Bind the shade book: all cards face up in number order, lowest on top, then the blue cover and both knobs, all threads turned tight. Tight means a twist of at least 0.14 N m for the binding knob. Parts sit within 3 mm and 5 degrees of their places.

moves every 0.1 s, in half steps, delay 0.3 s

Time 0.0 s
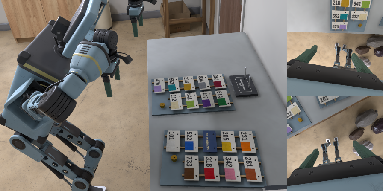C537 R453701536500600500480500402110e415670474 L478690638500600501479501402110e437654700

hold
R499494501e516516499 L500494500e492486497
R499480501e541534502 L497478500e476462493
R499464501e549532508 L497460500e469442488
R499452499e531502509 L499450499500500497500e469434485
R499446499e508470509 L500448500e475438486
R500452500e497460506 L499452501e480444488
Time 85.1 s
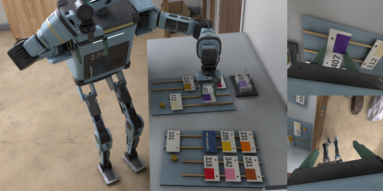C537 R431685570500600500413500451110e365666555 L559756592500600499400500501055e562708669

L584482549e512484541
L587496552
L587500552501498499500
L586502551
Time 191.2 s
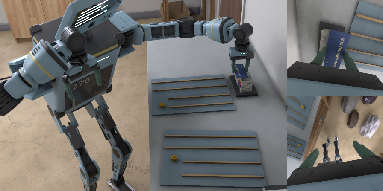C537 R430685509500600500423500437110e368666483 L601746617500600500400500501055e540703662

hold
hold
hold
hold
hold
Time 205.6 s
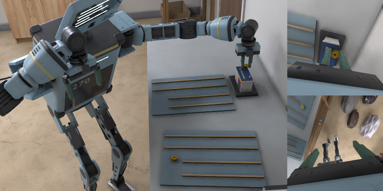C537 R430685509500600500423500437110e368666483 L612749629500600500594500467024e541703658

L497500500500618500500
L497500500500618500500
L497500500500618500500
L497500500501618499500
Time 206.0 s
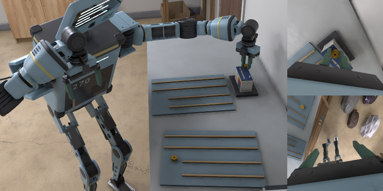C537 R430685509500600500423500437110e368666483 L612749628500600500534500406024e541702659

L497500503501618499500
L497500503501616501500
L497500503501618501500
L497500503503616500500
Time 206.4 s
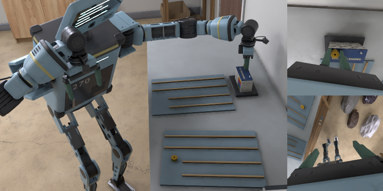C537 R430685509500600500423500437110e368666483 L612749628501600499450500414024e541702659

L497500503503618500500e500492503
L499500504503618500500
L499500504501618501500
L499500504501618499500
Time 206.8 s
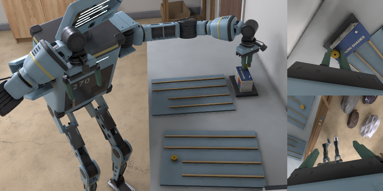C537 R430685509500600500423500437110e368666483 L612749628500600500401500483024e541702659

L499500504501616499500
L500500503501616501500
L500500503503618500500
L500500503501616499500e500492506
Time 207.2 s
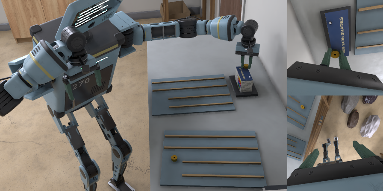C537 R430685509500600500423500437110e368666483 L612749628500600500417501556024e541702659

L500500503500610500500
L500500503500570500500
hold
hold
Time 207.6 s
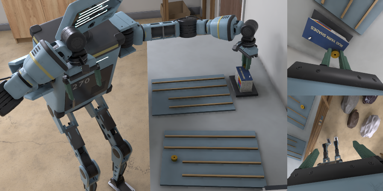C537 R430685509500600500423500437110e368666483 L611749628500600500495500600024e541701659

hold
L501500501500500500510
L501500501500500500507
hold
hold
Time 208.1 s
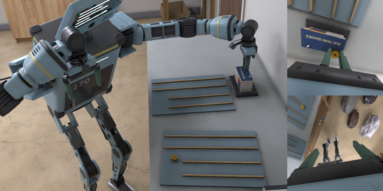C537 R430685509500600500423500437110e368666483 L611749628500600500499500600028e541701659

L499500499500474500500
L500500500500428500500
L500500500500394500500
L500502500500384500500
